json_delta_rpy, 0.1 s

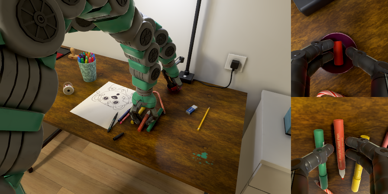R 598 -39 20, 0 0 -100, -41 91 0, 19, tips 0 -18 144, 12 18 146, -12 18 146. L 876 24 35, 38 -9 -92, -22 -97 0, 19, tips 0 19 144, 12 -17 147, -12 -17 146. Camera 184 -455 598, 56 56 -61, 72 -70 2

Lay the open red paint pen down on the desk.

{"right": {"position": {"x": 0.8, "y": -0.4, "z": 11.9}, "grip": 0.18}, "left": {"position": {"x": -3.2, "y": 1.4, "z": 8.3}, "grip": 0.16, "thumb": {"thumb_x": 0.0, "thumb_y": -0.2, "thumb_z": 1.0}}}
